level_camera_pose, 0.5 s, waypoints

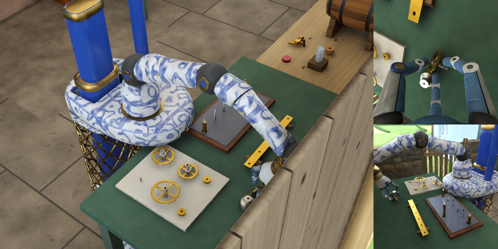R 195 1227 945, -26 92 29, 62 39 -68, 34, tips 0 -25 147, 22 13 147, -21 13 147. Base. Camera 2094, -3 70 71, 100 4 0
R549807486474592529562539432034t500500500i500500500m500500500 B500500500

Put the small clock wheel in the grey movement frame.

R549807486474592529562539432023t500505500i495497500m505497500
